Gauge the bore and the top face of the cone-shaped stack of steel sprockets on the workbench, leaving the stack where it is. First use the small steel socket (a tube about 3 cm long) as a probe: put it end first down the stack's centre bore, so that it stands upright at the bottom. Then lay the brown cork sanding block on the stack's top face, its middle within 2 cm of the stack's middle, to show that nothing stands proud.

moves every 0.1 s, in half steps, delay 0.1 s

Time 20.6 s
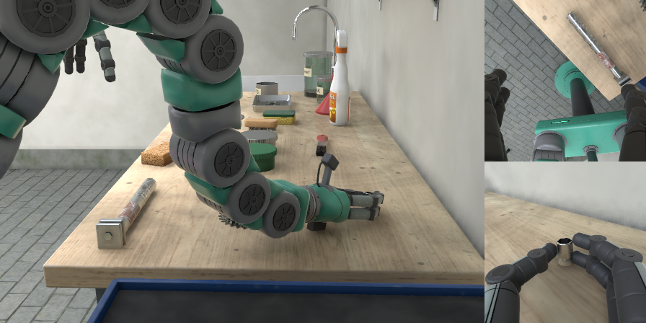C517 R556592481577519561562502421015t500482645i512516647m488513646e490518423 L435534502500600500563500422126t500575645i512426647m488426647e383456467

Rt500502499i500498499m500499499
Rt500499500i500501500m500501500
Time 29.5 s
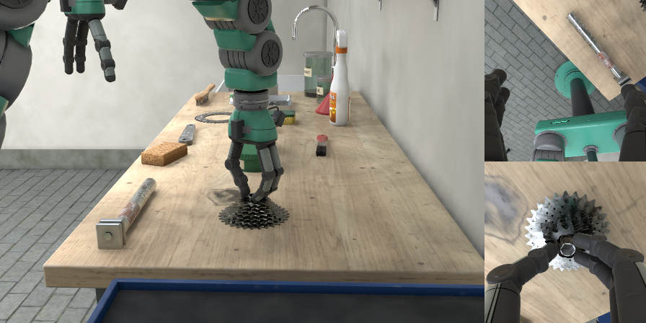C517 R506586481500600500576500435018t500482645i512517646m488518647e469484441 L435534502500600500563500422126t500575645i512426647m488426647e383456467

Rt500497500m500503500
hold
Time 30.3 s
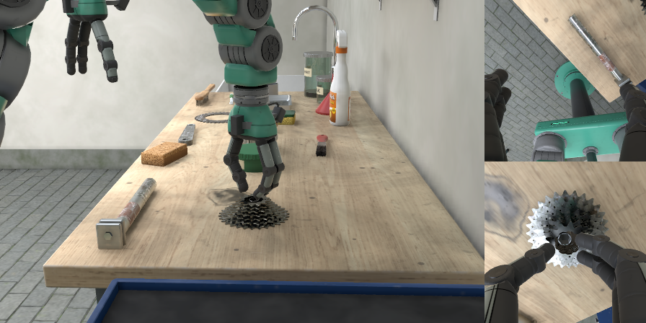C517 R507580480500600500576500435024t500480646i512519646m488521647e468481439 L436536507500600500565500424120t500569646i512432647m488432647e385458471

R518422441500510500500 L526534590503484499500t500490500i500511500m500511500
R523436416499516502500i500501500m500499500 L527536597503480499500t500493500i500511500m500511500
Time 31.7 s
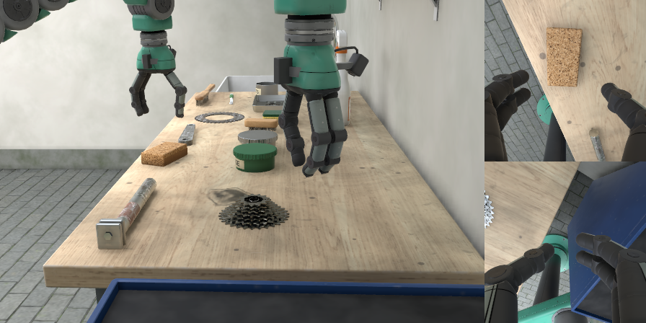C517 R524554422500600501544500410024t500479646i512520646m488520647e470462396 L455569569502600504591500458083t500551646i512451647m488451647e411502521

hold
R500500500500500500500 L500502500
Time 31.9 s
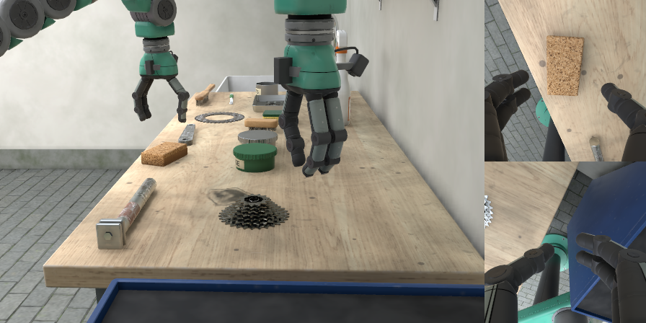C517 R523554422500600500543500410024t500479646i512520646m488520647e470462397 L456570570502600504591500459083t500551646i512451647m488451647e411503521

hold
hold
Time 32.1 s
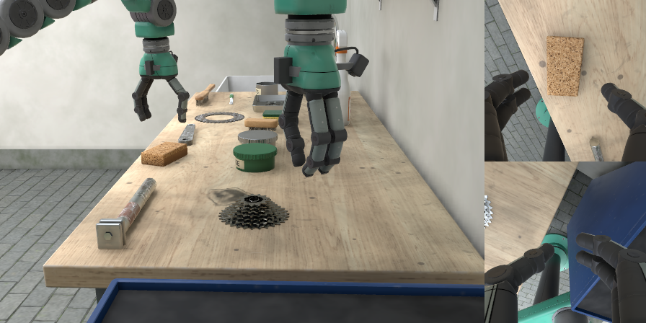C517 R523554422500600500544500410024t500479646i512520646m488520647e470462397 L456570570502600504591500458083t500551646i512451647m488451647e411502521

L500526500497500501500t500496500i500502500m500502500
L501554503495500504500i500501500m500501500
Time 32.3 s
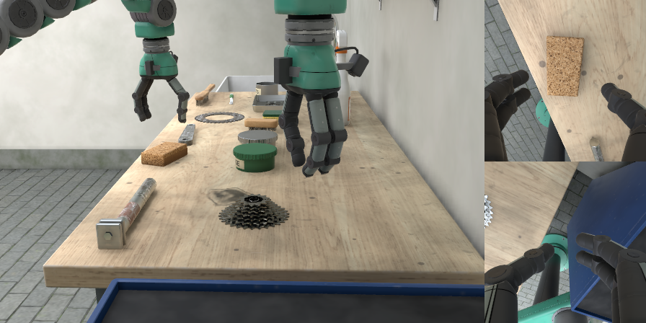C517 R523554422500600500544500410024t500479646i512520646m488520647e470462397 L456572570502600504591500458083t500551646i512451647m488451647e411503521

L500578504494500503500t500492500i500505500m500505500
L500584504494500503500t500501500i500499500m500499500
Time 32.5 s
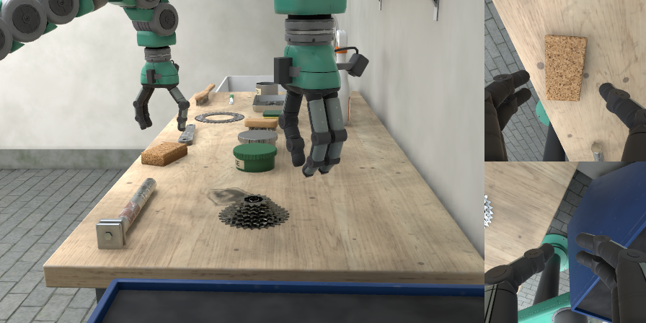C517 R523554422500600500544500410024t500479646i512520646m488520647e470462397 L456580570500600501591500458078t500547646i512452647m488452647e413507523

L499572502t500497500i500504500m500504500
L500552500t500502500i500501500m500501500
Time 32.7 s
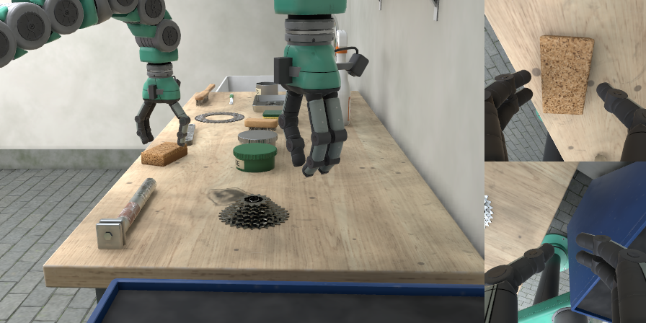C517 R523554422500600500544500410024t500479646i512520646m488520647e470462397 L456588571499600499591500458077t500547646i512453647m488453647e414512525

L500526500t500499500i500503500m500503500
L500512500t500501500i500499500m500499500
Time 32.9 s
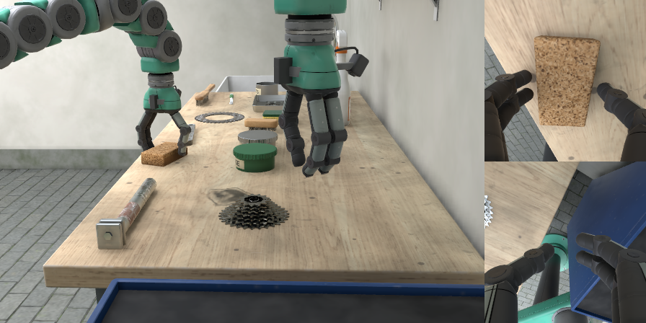C517 R523554422500600500544500410024t500479646i512520646m488520647e470462397 L455591571500600500591500458075t500546646i512455647m488455647e414512525

Li500499500m500499500
Lt500499500i500502500m500502500
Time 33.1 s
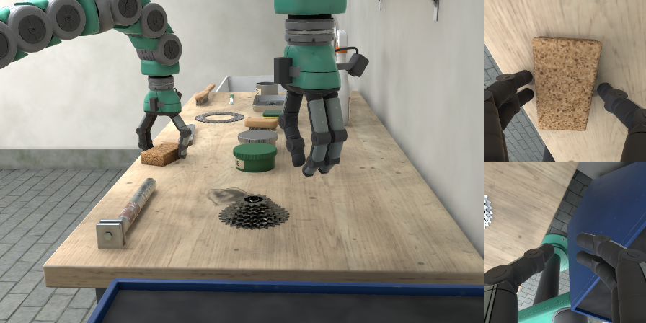C517 R523554422500600500544500410024t500479646i512520646m488520647e470462397 L456592571500600500591500458075t500547646i512454647m488454647e414512525

L500498500t500496500i500504500m500504500
hold
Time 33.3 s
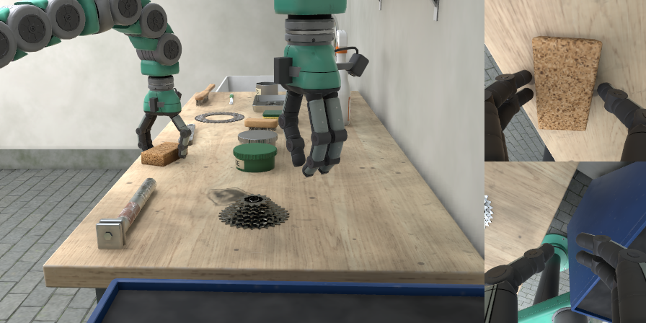C517 R523554422500600500544500410024t500479646i512520646m488520647e470462397 L456592571500600500591500458073t500546646i512456647m488456647e414512525

Lt500496500i500505500m500505500
Lt500496500i500505500m500505500
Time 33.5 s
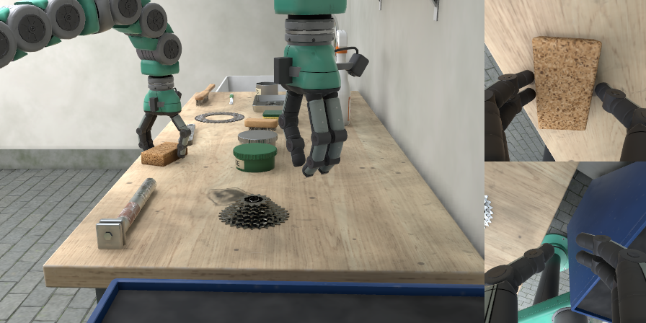C517 R523554422500600500544500410024t500479646i512520646m488520647e470462397 L456591571500600500591500458068t500543646i512458647m488458647e414512525

Lt500496500i500505500m500505500
Lt500495500i500505500m500505500
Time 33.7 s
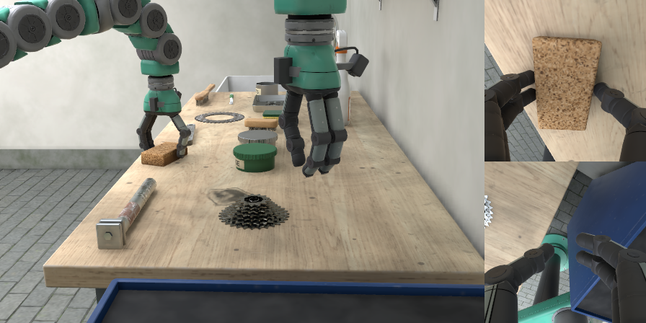C517 R523554422500600500544500410024t500479646i512520646m488520647e470462397 L456591571500600500591500458063t500541646i512461647m488461647e414512525

Lt500495500i500505500m500505500
Lt500500499i500505500m500501500
Lt500495499i500503499m500503499
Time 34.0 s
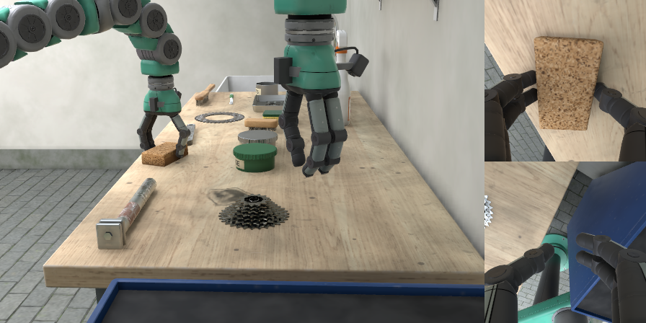C517 R523554422500600500544500410024t500479646i512520646m488520647e470462397 L456591571500600500591500458060t500540645i512464647m488463647e414512525

Lt500490499i500506499m500507499
Lt500485498i500509498m500510498
Li500510498
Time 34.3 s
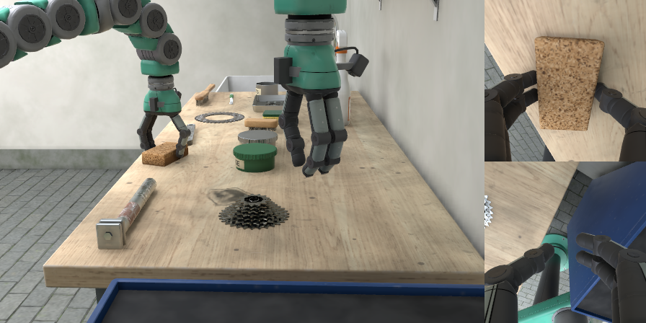C517 R523554422500600500544500410024t500479646i512520646m488520647e470462397 L456592571500600500591500458058t500538645i512464647m488463647e414512525

Lt500485497i500512498m500512498
Li500511498
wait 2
L500474500
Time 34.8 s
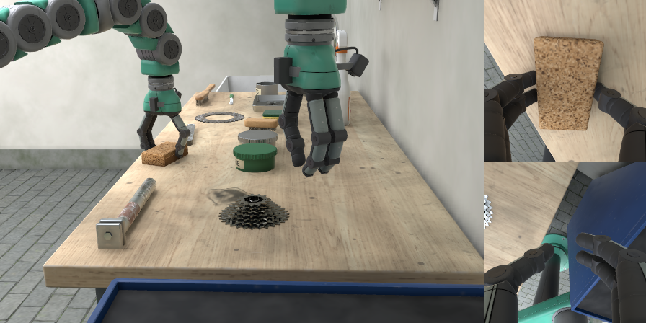C517 R523554422500600500544500410024t500479646i512520646m488520647e470462397 L456592571500600500591500458057t500538645i512464647m488464646e414512525

L502446497
L510422483500504500500
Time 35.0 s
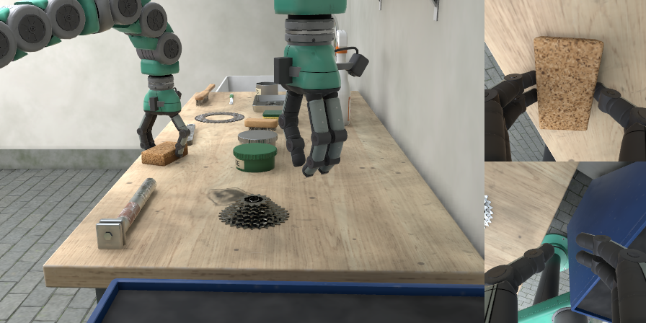C517 R523554422500600500544500410024t500479646i512520646m488520647e470462397 L455588570500600500591500458057t500538645i512464647m488464646e413510524

L520418465500508500500
L535434440500512500500
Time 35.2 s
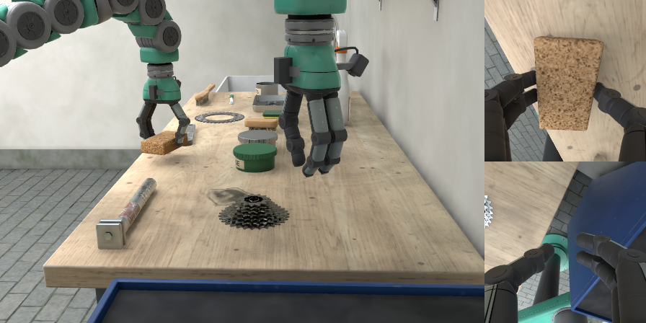C517 R523554422500600500544500410024t500479646i512520646m488520647e470462397 L457580568500600500590500457057t500538645i512464647m488464646e414507522

L548464417500516500500
L555486402499518502500
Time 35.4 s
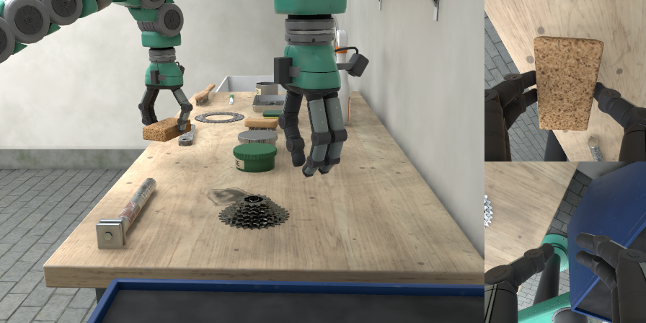C517 R523554422500600500544500410024t500479646i512520646m488520647e470462397 L461574561500600500588500453057t500538645i512464647m488464646e416502516

L556494401499518502500
L556498403498518499500
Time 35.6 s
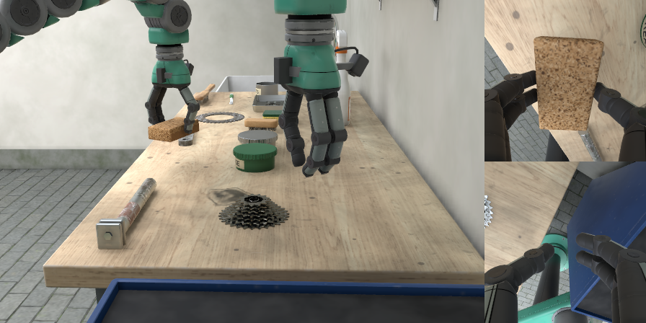C517 R523554422500600500544500410024t500479646i512520646m488520647e470462397 L466573551500600500585500447057t500538645i512464647m488464646e419500509

L556500403498520499500
L556500403500520500500
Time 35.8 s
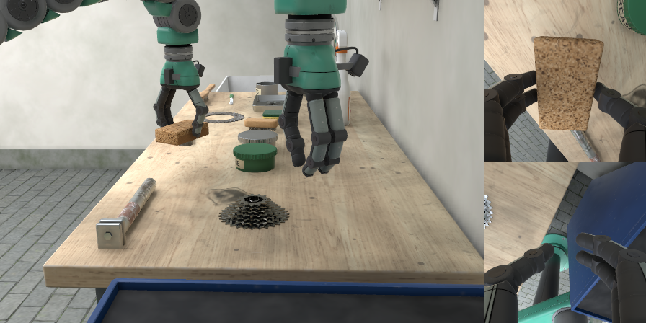C517 R523554422500600500544500410024t500479646i512520646m488520647e470462397 L472573541500600500581500442057t500538645i512464647m488464646e422498503

L555500402500520500500
L556500401498520499500
